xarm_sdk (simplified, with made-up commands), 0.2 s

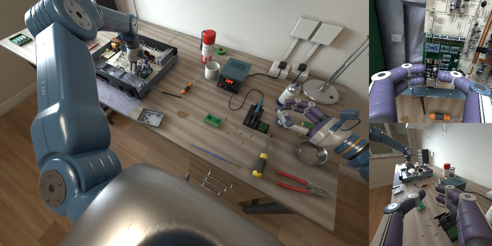R 517 -79 240, 41 90 -17, 91 -41 0, 19, tips 0 -18 145, 12 17 147, -12 18 147. L 564 561 63, 0 -1 -100, 100 6 0, 22, tips 0 21 129, 12 -17 130, -12 -18 130. Camera 135 36 606, 44 27 -86, 52 -86 -1
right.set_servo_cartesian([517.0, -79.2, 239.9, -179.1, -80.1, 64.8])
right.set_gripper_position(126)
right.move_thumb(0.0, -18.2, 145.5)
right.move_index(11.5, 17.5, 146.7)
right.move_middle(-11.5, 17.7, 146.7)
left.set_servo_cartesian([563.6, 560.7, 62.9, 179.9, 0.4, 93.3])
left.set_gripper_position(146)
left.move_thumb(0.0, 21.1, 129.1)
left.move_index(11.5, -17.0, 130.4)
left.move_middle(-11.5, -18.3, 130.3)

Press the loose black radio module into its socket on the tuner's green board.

right.set_servo_cartesian([517.1, -79.2, 239.9, -179.1, -80.1, 64.8])
right.set_gripper_position(127)
right.move_thumb(0.0, -18.9, 145.2)
right.move_index(11.5, 18.2, 146.2)
right.move_middle(-11.5, 18.4, 146.2)
left.set_servo_cartesian([563.6, 565.0, 55.0, 179.7, 0.3, 93.3])
left.set_gripper_position(46)
left.move_thumb(0.0, 18.1, 127.7)
left.move_index(11.5, -14.8, 129.3)
left.move_middle(-11.5, -16.4, 129.6)
